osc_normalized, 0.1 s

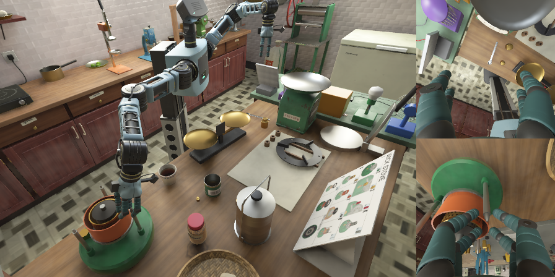R 58 -828 205, -24 -29 -93, 74 -67 2, 22, tips 19 -18 131, 19 20 132, -19 14 131, -19 -14 131. L 435 182 418, 0 0 -100, 0 -100 0, 112, tips 19 66 131, 19 -66 131, -19 -66 131, -19 66 131. Base. Camera 449 -1170 815, -22 76 -61, 97 24 -5

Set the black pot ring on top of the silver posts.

[0.015, 0.025, 0.080, 0.001, 0.000, -0.015, 0.60, 0.000, 0.000, 0.000, 0.000, 0.000, 0.000, 0.000, 0.000, 0.000, 0.000, 0.000, 0.000, 0.000, 0.000, 0.000, 0.000, 0.000, 0.000, -1.00, 0.000, 0.000, 0.000, 0.000, 0.000, 0.000, 0.000, 0.000, 0.000, 0.000, 0.000, 0.000, 0.000, 0.000, 0.000]
